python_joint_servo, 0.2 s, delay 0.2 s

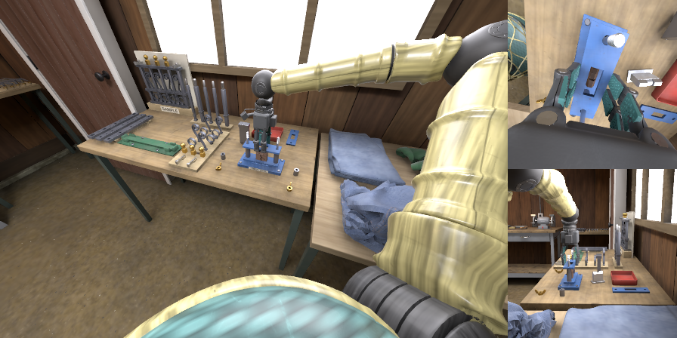R joints 138 50 45 113 -65 -75 -2, 668 -282 113, 0 0 -100, 76 -65 0, 50. Torso joints 459. Base. Head -21 42. Camera 128 -31 513, 69 -27 -67, -37 -93 0
arm.servo_j([2.404, 0.873, 0.783, 1.966, -1.136, -1.316, -0.036])
arm.gripper.move(0.050)
torso.move(0.459)
base.move(0.000, 0.000, 0.000)
head.move(-0.375, 0.739)

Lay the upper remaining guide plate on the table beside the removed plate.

arm.servo_j([2.427, 0.873, 0.810, 1.947, -1.107, -1.362, -0.047])
arm.gripper.move(0.036)
